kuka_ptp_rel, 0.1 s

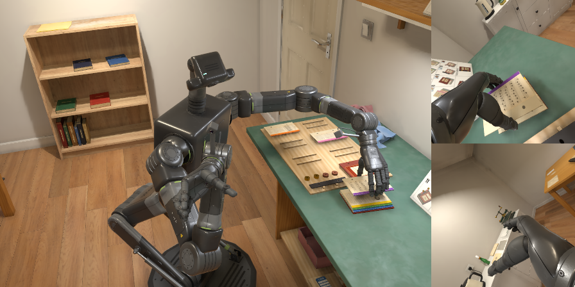R joints 60 33 -3 137 127 113 -84, 381 -480 390, 78 -62 4, -62 -78 0, 96, tips 15 -12 123, 21 106 124, 4 106 125, -13 107 122, -28 104 102. L joints 98 39 -85 73 102 -59 -24, 638 171 70, 0 -1 -100, -59 81 -1, 95, tips 15 8 124, 21 -102 125, 4 -102 126, -12 -102 121, -28 -107 100. Torso joints 181. Base. Camera 758 -1066 955, -44 74 -51, 88 48 -6

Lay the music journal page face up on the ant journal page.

L: PTP_REL {A1 -0.40, A2 0.00, A3 0.11, A4 -0.03, A5 0.05, A6 0.31, A7 -0.14}
L: GRIP(80.6)
